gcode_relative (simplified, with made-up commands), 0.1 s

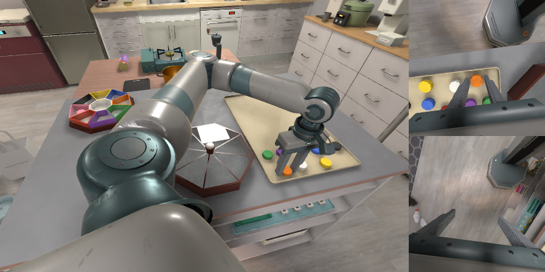R 437 -395 294, 0 0 -100, 0 100 0, 128. L 506 273 19, 0 0 -100, -97 23 0, 45. Base. Head 62 44. Camera 93 72 537, 33 63 -70, 88 -47 0

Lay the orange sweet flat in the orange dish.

T2 G91 G1 X0.1 Y0.2 Z0.3 A0.0 B0.0 C0.0 S41.8
